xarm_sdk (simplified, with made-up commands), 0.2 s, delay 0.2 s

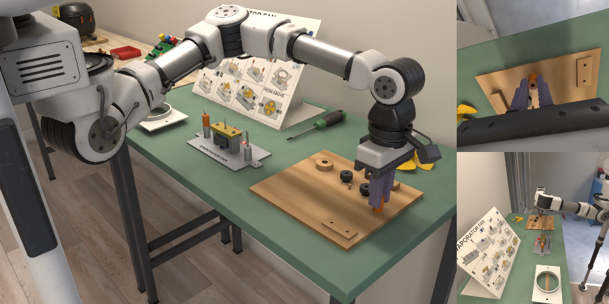R 659 -281 28, 0 0 -100, -100 -6 0, 17. Base. Camera 96 -648 483, 48 73 -48, 82 -57 -6
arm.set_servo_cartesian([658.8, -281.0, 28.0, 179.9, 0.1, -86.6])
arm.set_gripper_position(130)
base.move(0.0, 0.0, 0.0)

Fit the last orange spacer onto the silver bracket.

arm.set_servo_cartesian([654.2, -256.8, 59.1, 180.0, 0.1, -86.6])
arm.set_gripper_position(84)
